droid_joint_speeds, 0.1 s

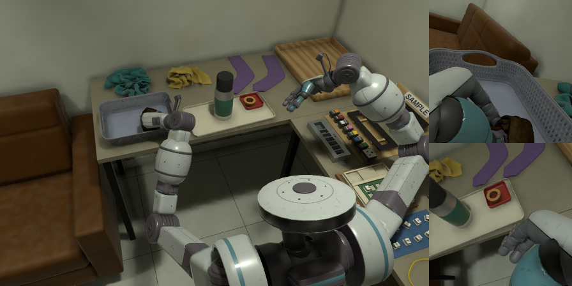R joints 136 62 -52 112 105 -93 100, 675 -203 1057, -15 75 -64, 78 -31 -54, 91, tips 21 2 153, 30 114 155, 6 114 155. L joints 93 21 -21 99 -15 -101 108, 980 315 850, 78 -3 -62, -5 -100 -1, 0, tips 23 -55 152, 23 -83 154, 9 -56 79. Torso joints 146. Base. Camera -178 373 1890, 65 -21 -73, -28 -96 2

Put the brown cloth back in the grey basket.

[0.00, 0.00, 0.00, 0.00, 0.00, 0.00, 0.00, 0.24, 0.000, 0.000, 0.000, 0.000, 0.000, 0.000, 0.000, 0.000, 0.000, 0.00, 0.00, 0.01, 0.01, 0.01, 0.01, -0.01, 1.00, -0.020, 0.093, 0.068, -0.020, -0.075, 0.054, 0.000, 0.000, 0.014, 0.000, 0.000, 0.000, 0.00]
